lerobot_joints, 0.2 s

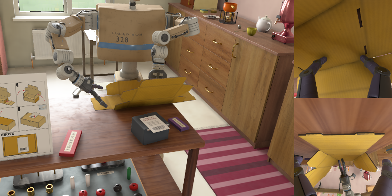R joints 94 34 -114 60 -35 56 -45, 506 -183 829, -5 79 -61, -100 -6 0, 126, tips 0 -102 126, 0 102 129. L joints 104 4 -106 78 -69 -2 64, 502 74 819, 29 -7 -95, 19 98 -1, 88, tips 0 54 147, 0 -51 147. Torso joints 391. Base. Camera 1841 -256 1497, -88 19 -44, 18 98 6
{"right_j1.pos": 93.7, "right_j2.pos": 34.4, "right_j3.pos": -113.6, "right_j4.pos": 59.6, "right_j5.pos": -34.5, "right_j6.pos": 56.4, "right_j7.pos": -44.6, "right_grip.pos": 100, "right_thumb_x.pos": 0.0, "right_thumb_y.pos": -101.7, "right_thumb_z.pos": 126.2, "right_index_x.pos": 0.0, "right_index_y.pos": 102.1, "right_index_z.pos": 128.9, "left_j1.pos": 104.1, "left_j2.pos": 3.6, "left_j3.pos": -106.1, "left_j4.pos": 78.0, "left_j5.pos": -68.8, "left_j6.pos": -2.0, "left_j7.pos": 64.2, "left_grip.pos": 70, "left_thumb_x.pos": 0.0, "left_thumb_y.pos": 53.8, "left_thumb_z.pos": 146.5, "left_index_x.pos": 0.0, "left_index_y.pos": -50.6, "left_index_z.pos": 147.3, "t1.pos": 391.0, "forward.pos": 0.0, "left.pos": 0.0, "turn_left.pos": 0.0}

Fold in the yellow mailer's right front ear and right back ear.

{"right_j1.pos": 91.7, "right_j2.pos": 37.2, "right_j3.pos": -108.6, "right_j4.pos": 67.4, "right_j5.pos": -34.4, "right_j6.pos": 47.4, "right_j7.pos": -41.2, "right_grip.pos": 100, "right_thumb_x.pos": 0.0, "right_thumb_y.pos": -102.0, "right_thumb_z.pos": 126.7, "right_index_x.pos": 0.0, "right_index_y.pos": 102.0, "right_index_z.pos": 128.8, "left_j1.pos": 103.7, "left_j2.pos": 3.7, "left_j3.pos": -106.3, "left_j4.pos": 78.1, "left_j5.pos": -68.7, "left_j6.pos": -2.1, "left_j7.pos": 64.1, "left_grip.pos": 67, "left_thumb_x.pos": 0.0, "left_thumb_y.pos": 52.7, "left_thumb_z.pos": 146.5, "left_index_x.pos": 0.0, "left_index_y.pos": -49.6, "left_index_z.pos": 147.3, "t1.pos": 390.9, "forward.pos": 0.1, "left.pos": -0.1, "turn_left.pos": 0.0}
